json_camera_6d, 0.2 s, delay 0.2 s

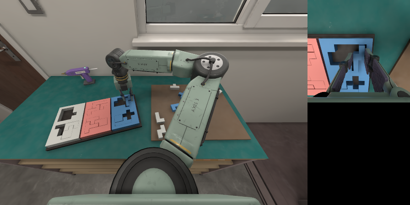R -160 -31 631, 0 64 77, 96 -20 17, 31. Base. Head 0 50. Camera 517, 0 -64 -77
{"arm": {"position": [-0.160, -0.031, 0.631], "rotation": [-0.268, -0.743, 0.613, 0.963, -0.203, 0.174], "gripper": 0.031}, "base": [0.000, 0.000, 0.000], "head": [0.001, 0.875]}

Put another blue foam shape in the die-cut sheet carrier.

{"arm": {"position": [-0.160, -0.031, 0.631], "rotation": [-0.268, -0.743, 0.613, 0.963, -0.203, 0.174], "gripper": 0.051}, "base": [0.000, 0.000, 0.000], "head": [0.003, 0.873]}
